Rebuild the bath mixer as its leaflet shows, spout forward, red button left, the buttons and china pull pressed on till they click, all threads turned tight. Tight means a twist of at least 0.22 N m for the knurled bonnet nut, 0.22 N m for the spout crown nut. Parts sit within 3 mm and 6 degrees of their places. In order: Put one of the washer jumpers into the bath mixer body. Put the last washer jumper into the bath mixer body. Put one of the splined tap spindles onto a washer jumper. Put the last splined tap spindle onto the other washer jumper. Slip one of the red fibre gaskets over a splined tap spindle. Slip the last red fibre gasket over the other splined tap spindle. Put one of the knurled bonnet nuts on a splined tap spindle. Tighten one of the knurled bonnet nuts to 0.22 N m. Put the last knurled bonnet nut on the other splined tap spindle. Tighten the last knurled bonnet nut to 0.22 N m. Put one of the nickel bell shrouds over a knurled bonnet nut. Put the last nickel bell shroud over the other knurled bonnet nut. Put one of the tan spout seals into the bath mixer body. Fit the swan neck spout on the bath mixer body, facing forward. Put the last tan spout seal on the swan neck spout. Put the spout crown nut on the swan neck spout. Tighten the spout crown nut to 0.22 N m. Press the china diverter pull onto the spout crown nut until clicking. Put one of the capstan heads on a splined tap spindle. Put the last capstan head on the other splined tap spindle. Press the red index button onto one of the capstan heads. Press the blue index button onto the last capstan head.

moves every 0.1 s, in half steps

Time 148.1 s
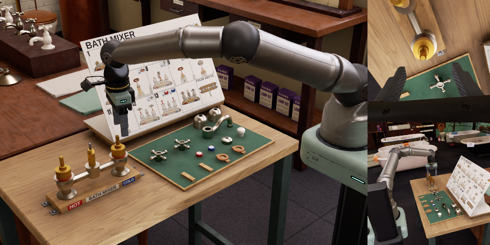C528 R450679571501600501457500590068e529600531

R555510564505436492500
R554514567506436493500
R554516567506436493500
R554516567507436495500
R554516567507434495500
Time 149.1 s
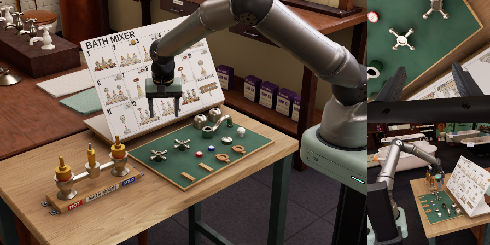C528 R480687608498599517401500488068e537581546

R549516565507436502500
R549516565508436503500
R551516564508436503500
R551514564506436504500
R550516562504436505500
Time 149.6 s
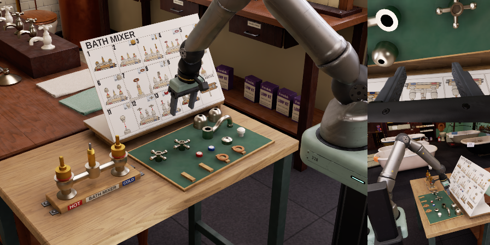C528 R494692626484597517427500432068e547570569

R550516562504436505500e553482610
R549516560504436505500e557490609
R544516554502442506500e560498605
R539520545500452506500
R527522532502466506500
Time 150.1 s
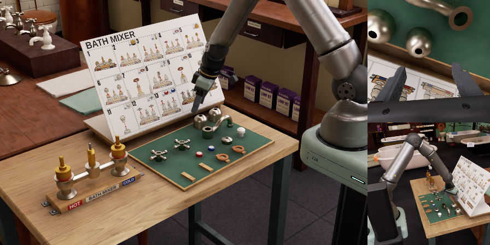C528 R507697641471595508474500403068e563569598

R513522516501484502500
R503520503
R500514500
R502508499500500500500
hold
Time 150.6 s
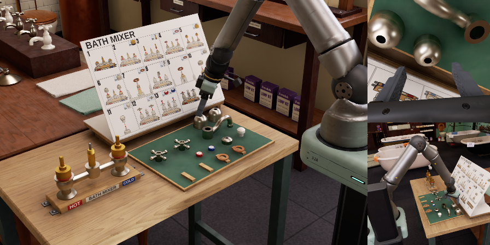C528 R509701643470595506481500402068e565571605

hold
hold
R499512503
R499524503
R499530503
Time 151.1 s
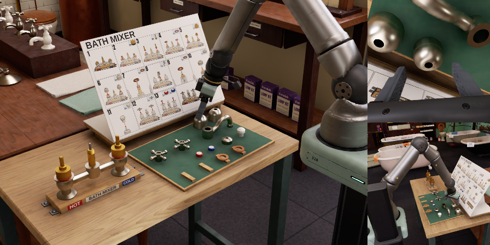C528 R509705644470595506481500402068e564573607

R500530500
R500528500
R500528500
R500526500
R500522500
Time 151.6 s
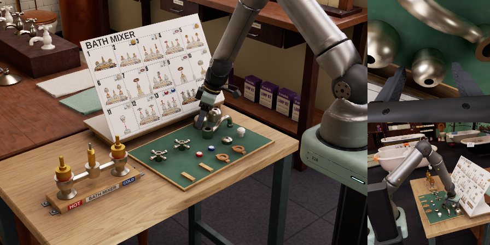C528 R509713644470595506481500402068e562578612

R500512500
hold
R500500500
R500500500500500500460
R500500500500500500460
R500500500500500500460
